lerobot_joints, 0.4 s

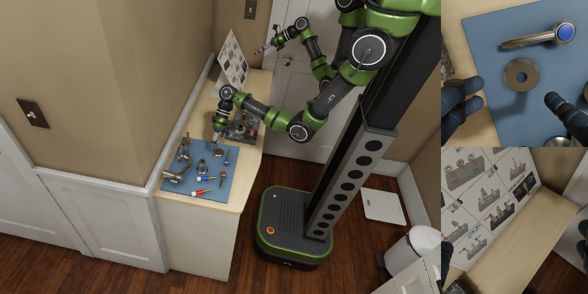R joints 51 -14 138 44 -88 82, 391 -467 287, 46 -45 -77, -71 -71 0, 126, tips 0 -75 146, 12 74 147, -12 74 147. L joints -22 10 85 -39 -99 -89, 515 119 86, -1 -1 -100, 26 97 -1, 63, tips 0 40 145, 12 -39 146, -12 -40 146. Torso joints 783. Base. Camera 333 1028 988, 13 -69 -71, -97 -24 5
{"right_j1.pos": 51.1, "right_j2.pos": -14.5, "right_j3.pos": 137.8, "right_j4.pos": 44.0, "right_j5.pos": -88.3, "right_j6.pos": 81.8, "right_grip.pos": 100, "right_thumb_x.pos": 0.0, "right_thumb_y.pos": -74.9, "right_thumb_z.pos": 145.6, "right_index_x.pos": 11.5, "right_index_y.pos": 73.7, "right_index_z.pos": 146.7, "right_middle_x.pos": -11.5, "right_middle_y.pos": 73.7, "right_middle_z.pos": 146.7, "left_j1.pos": -21.8, "left_j2.pos": 10.4, "left_j3.pos": 85.5, "left_j4.pos": -39.4, "left_j5.pos": -99.0, "left_j6.pos": -88.6, "left_grip.pos": 50, "left_thumb_x.pos": 0.0, "left_thumb_y.pos": 40.4, "left_thumb_z.pos": 145.4, "left_index_x.pos": 11.5, "left_index_y.pos": -39.5, "left_index_z.pos": 146.3, "left_middle_x.pos": -11.5, "left_middle_y.pos": -39.9, "left_middle_z.pos": 146.1, "t1.pos": 782.7, "forward.pos": 0.0, "left.pos": 0.0, "turn_left.pos": 0.0}

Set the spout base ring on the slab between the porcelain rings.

{"right_j1.pos": 51.1, "right_j2.pos": -14.5, "right_j3.pos": 137.8, "right_j4.pos": 43.9, "right_j5.pos": -88.3, "right_j6.pos": 81.8, "right_grip.pos": 100, "right_thumb_x.pos": 0.0, "right_thumb_y.pos": -74.8, "right_thumb_z.pos": 145.6, "right_index_x.pos": 11.5, "right_index_y.pos": 73.6, "right_index_z.pos": 146.8, "right_middle_x.pos": -11.5, "right_middle_y.pos": 73.6, "right_middle_z.pos": 146.8, "left_j1.pos": -20.5, "left_j2.pos": 10.4, "left_j3.pos": 84.2, "left_j4.pos": -39.7, "left_j5.pos": -98.2, "left_j6.pos": -87.5, "left_grip.pos": 50, "left_thumb_x.pos": 0.0, "left_thumb_y.pos": 40.3, "left_thumb_z.pos": 145.4, "left_index_x.pos": 11.5, "left_index_y.pos": -40.6, "left_index_z.pos": 146.3, "left_middle_x.pos": -11.5, "left_middle_y.pos": -40.8, "left_middle_z.pos": 146.1, "t1.pos": 782.7, "forward.pos": 0.0, "left.pos": -0.1, "turn_left.pos": 0.0}
